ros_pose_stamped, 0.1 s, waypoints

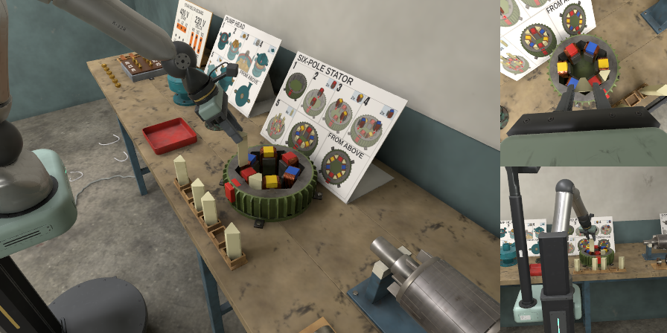R 554 -214 195, 45 -26 -86, -50 -87 1, 35. Camera 222 -854 656, 39 68 -62, 86 -52 -3
pose: {position: {x: 0.5535, y: -0.2136, z: 0.1953}, orientation: {x: 0.931, y: -0.247, z: 0.259, w: 0.072}}
gripper: {position: 0.0350}

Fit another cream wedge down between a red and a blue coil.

pose: {position: {x: 0.5535, y: -0.2123, z: 0.1531}, orientation: {x: 0.932, y: -0.241, z: 0.260, w: 0.070}}
gripper: {position: 0.0250}
